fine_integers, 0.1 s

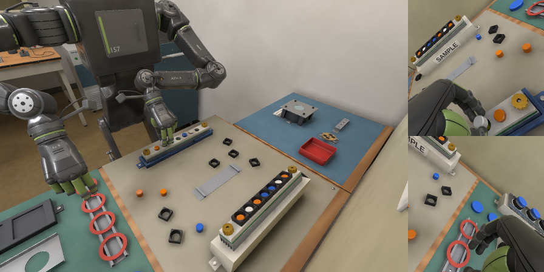R 447 -311 117, 0 1 -100, 100 -1 0, 25, tips 15 26 124, 23 67 125, 6 67 126, -10 40 66, -21 40 59. L 349 -35 66, 0 0 -100, -100 0 0, 13, tips 15 -33 124, 24 -61 126, 6 -60 125, -10 -43 56, -22 -42 51. Base. Camera 870 -289 520, -60 52 -61, 65 76 1
44670,-31093,11746,-22300,-22032,-14,2541,1463,2639,12442,2341,6680,12542,615,6681,12557,-1025,3991,6593,-2134,3959,5914,34857,-3459,6567,-22206,22212,-18,1270,1511,-3272,12431,2393,-6063,12568,612,-6021,12485,-1041,-4258,5603,-2197,-4173,5094,0,0,0

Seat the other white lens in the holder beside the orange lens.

44668,-30968,11736,-22295,-22039,-15,2576,1476,2636,12442,2342,6691,12549,616,6758,12536,-1037,4004,6538,-2098,3963,5918,34857,-3467,6602,-22186,22250,-30,0,1613,-4208,12187,2293,-5551,12424,604,-5595,12383,-1069,-4285,5575,-2155,-4163,5109,1,-4,-4
